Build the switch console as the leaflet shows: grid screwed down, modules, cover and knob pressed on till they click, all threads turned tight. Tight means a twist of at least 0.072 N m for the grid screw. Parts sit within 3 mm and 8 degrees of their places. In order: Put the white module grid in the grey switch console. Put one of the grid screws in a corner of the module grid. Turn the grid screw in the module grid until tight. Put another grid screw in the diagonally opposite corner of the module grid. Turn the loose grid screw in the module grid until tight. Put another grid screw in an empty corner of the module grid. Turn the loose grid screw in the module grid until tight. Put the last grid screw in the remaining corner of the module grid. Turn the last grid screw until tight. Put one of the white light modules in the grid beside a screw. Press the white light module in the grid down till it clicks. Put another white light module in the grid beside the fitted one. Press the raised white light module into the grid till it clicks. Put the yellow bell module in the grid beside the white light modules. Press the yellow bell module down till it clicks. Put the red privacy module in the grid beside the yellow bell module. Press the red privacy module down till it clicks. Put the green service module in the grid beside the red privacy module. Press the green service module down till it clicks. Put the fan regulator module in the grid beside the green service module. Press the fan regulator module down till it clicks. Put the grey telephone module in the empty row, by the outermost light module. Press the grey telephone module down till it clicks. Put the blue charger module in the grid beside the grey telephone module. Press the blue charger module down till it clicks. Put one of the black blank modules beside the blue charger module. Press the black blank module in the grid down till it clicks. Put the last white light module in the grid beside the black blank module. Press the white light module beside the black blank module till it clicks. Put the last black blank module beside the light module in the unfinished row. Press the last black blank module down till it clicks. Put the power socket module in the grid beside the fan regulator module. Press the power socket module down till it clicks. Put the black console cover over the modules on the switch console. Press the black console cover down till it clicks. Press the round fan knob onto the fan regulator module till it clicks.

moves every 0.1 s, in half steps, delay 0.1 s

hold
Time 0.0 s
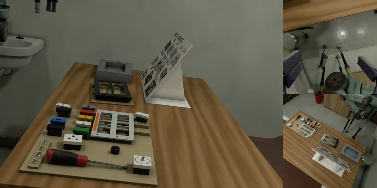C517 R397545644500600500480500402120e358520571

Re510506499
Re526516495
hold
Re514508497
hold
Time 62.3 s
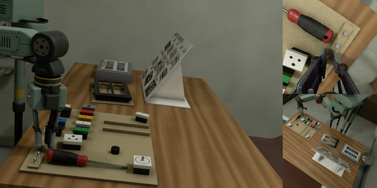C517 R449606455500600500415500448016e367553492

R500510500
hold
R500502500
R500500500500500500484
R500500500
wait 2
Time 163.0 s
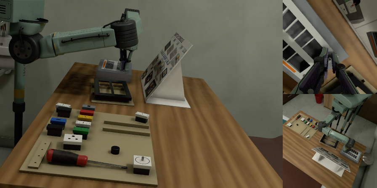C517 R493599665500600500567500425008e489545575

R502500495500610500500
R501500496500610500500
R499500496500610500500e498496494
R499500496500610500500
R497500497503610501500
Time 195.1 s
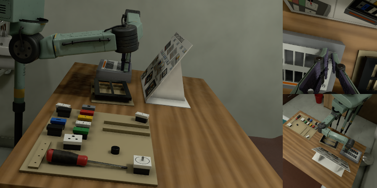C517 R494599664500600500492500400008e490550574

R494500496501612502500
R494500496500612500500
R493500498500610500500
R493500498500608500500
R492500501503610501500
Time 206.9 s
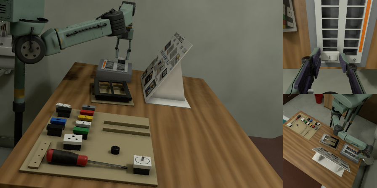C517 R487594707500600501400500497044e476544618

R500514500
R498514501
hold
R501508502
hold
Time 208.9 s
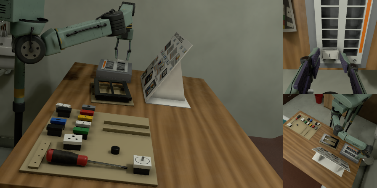C517 R487594707500600500400500498041e476543618

hold
hold
hold
R500508500
R500516500
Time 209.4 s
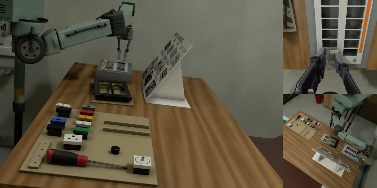C517 R487594707500600500400500498020e476544618

R500520500
R500520500
R500522500
R500524500
hold
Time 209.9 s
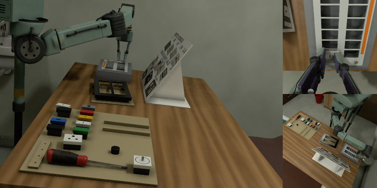C517 R487597707500600500400500498020e477545618

hold
hold
R500498500
R499476498500500500538
R499450477
R496436451
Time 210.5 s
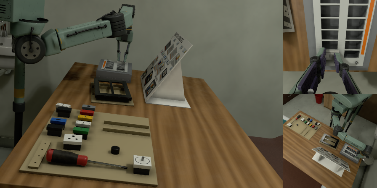C517 R487594707500600500400500497024e477543616

R493452413
R491472387
R491488370
R489496369
R489500369
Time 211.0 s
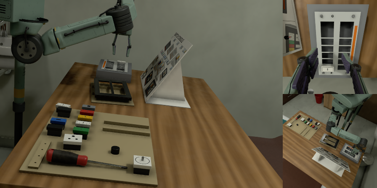C517 R484585677501600501400501498058e484535587

R489500370
R489500370
R489502369
R490502368
R490500368497500503500
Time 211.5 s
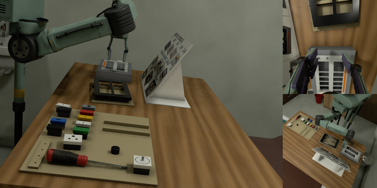C517 R481585647501600502400501498058e482534552

R489500369e465520379
R488500367e456528378
R488500367
R489500370
R490502368
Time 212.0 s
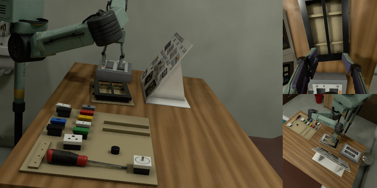C517 R478585612501600501400501498058e469541520

R491502370e402514392
R489500370e388508401
R489498369e371502409
R489500370e366502424
R490500366e354494438
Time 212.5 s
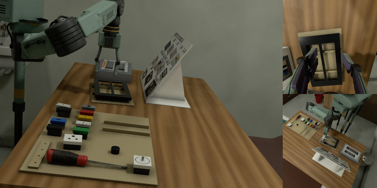C517 R476585578500600501400500498058e438544494

R489500369e353492455
R489500370e357490471
R490500372e371496483
R491500370e378490496
R490500368e397498502
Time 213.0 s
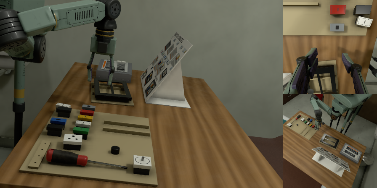C517 R472585544500600501400500497058e402544487

R489500369e408494509
R490504372e425500509
R490508372e441508508
R492520384e453498510
R493530401e465500508
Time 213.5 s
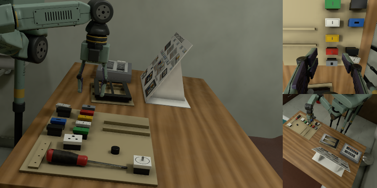C517 R469587508500600502400500498058e383544489

R495540430e480510503
R500546456e488524496
R501540478
R501528491
R499516498
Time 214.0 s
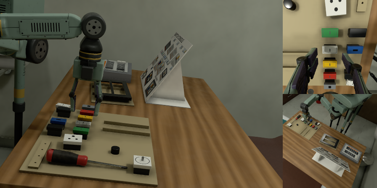C517 R469596497500600501400500498058e380549488

hold
hold
hold
R501508502
R500518500498500501500
R500524500
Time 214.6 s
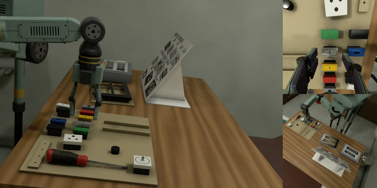C517 R469599497500600500400500498058e379549488

R502522499
R502518499
R500514500
R498510501
hold
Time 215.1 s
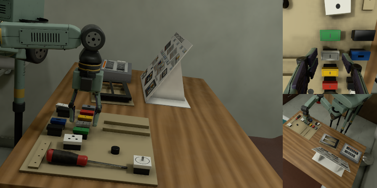C517 R469604497500600500400500498058e379551488

R500500500
R500498500500500500475
hold
hold
hold
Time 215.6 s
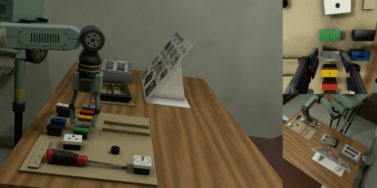C517 R469604497500600500400500498047e379551488

hold
hold
hold
hold
hold
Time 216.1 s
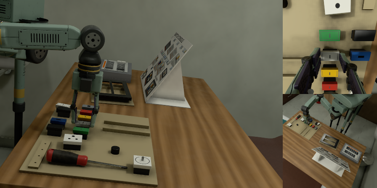C517 R469604497500600500400500498044e379551488

hold
R500482500
R501460502
R501436508
R503422522
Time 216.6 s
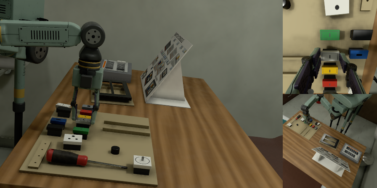C517 R469598497500600500400500498044e380548488

R505422558
R509438592
R510460615
R511480625
R512494627
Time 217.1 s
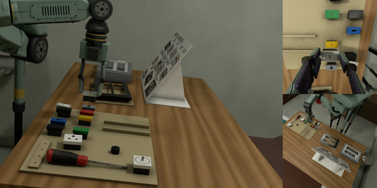C517 R471582518500600499400500498044e388536491

R511500630e569484497
R511502630e584490499
R513502629e601500499
R513500629e614502505
R511500630e627506513
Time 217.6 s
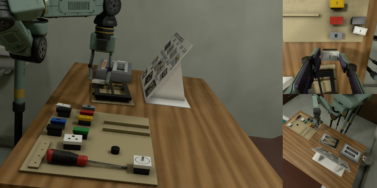C517 R474582552500600499400500498044e412533492

R510502628502500499500e636508525
R511502631e643508542
R513502629e637500559
R513500629e635504572
R511500630e629506587
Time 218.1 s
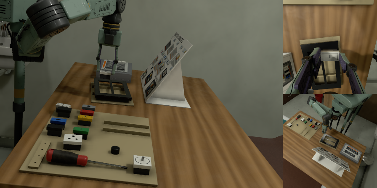C517 R477582585499600499400499498044e448533505

R510500628e617508595
R511500630e606506605
R511500631e599510614
R513502631e579502619
R513502631e568506623
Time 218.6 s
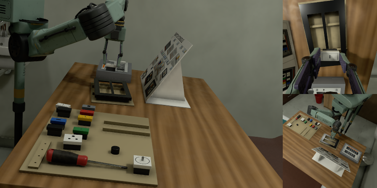C517 R479582619499600499400499498044e475534534

R513500629e558514624
R512500627e544512622
R512502627
R513502629
R514500626503500497500
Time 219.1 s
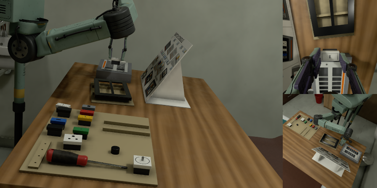C517 R483582656499600498400499498044e485535568

R515500628
R515502628
R514504626
R512510614
R511516600
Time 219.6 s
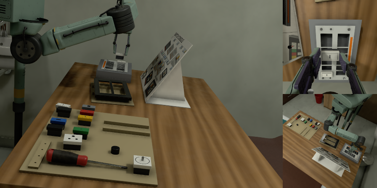C517 R485582686499600499400499498044e482537600

R510524577
R509530556
R507530532
R505524513
R503514503
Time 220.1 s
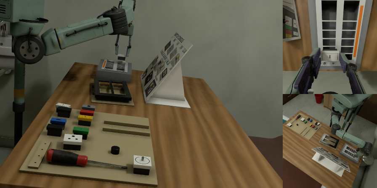C517 R487588701500600499400500498044e478541612

hold
hold
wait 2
R502510499
R502518499
R502520499
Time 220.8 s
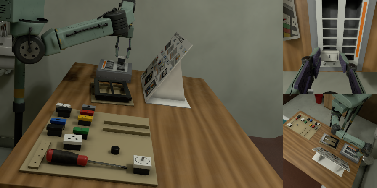C517 R487591701500600500400500498044e479542612

R500516500
R500514500
R500514500
R500514500
R500514500
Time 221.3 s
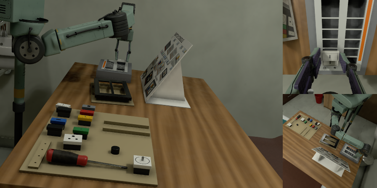C517 R487595701500600500400500498044e479544612

R500512500
hold
hold
R500502500500500500510
R500502500500500500507
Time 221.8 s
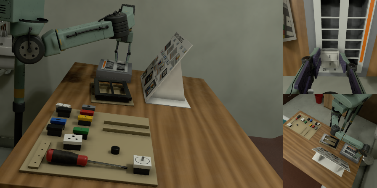C517 R487596701500600500400500498044e480544612

hold
hold
R500498500
R500490500
R499484498
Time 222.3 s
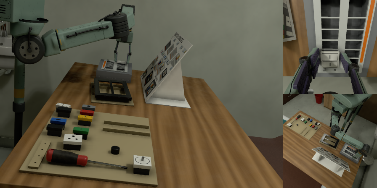C517 R487596701500600500400500498051e480544612

R499484498
R500492500
hold
hold
R500500500
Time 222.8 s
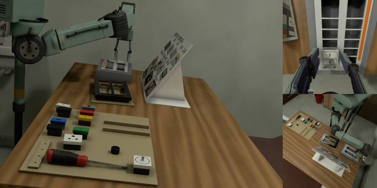C517 R487594701500600500400500498051e479543612

R500500500500500500469
hold
hold
hold
hold
hold
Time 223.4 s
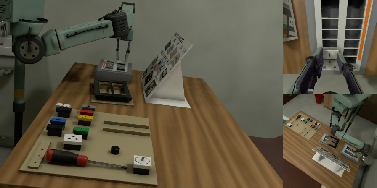C517 R487594701500600500400500498024e479543612

hold
hold
R500504500
R500512500
R500518500
R500520500
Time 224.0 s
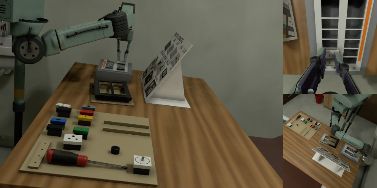C517 R487595701500600500400500497020e480544612

R500520500
R502524499
hold
R500516500
hold
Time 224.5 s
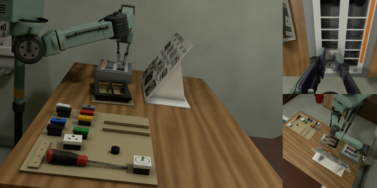C517 R487597701500600500400500498020e480545611

hold
R500498500
R501478496500500500538
R499452479
R497436454
R497452418
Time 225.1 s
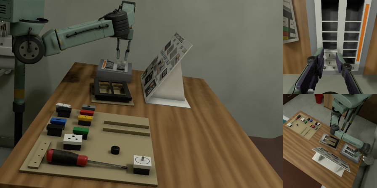C517 R487589697500600500400500498036e480540607

R496472389
R494488373
R491494370
R492500374
R494500371
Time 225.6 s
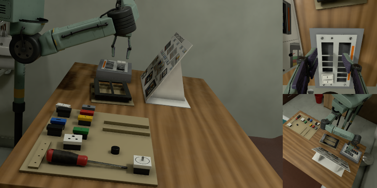C517 R485585662501600501400501498058e485535575

R492500372
R491500370e486510378
R490502372
R490502372497500503500
R490500372
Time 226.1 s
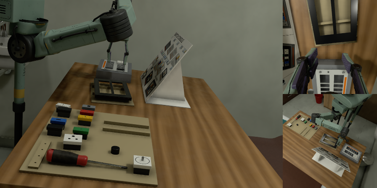C517 R482585632501600501400501498058e480538542

R489500370
R489502370
R487500371
R488500373e409508394
R488500373e393502399
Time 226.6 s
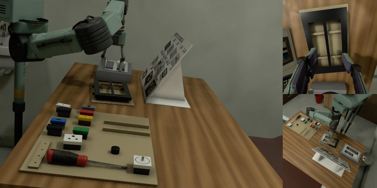C517 R479585598500600501400500498058e462543511

R487500371e377494407
R487500371e374508416
R486500374e368504431
R485500372e360500443
R485500370e360500457
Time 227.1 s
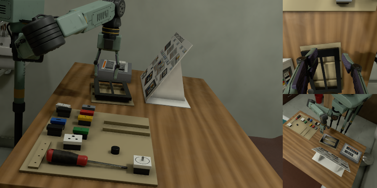C517 R476585565500600501400500498058e428544490

R485500372e364496473
R485500372e370494485
R484500372e380492497
R484504372e395498502
R485510376e408496509
